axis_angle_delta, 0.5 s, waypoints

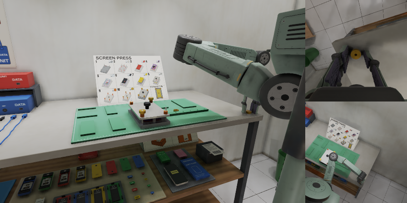R 531 -255 21, -1 0 -100, 27 96 0, 38. Base. Camera -40 462 284, 90 -33 -28, -34 -94 1

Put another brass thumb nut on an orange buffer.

position: 0.0 0.0 0.0; rotation: 0.01 0.01 -1.00 0.5; gripper: 1.6
base: 0.0 0.0 0.0
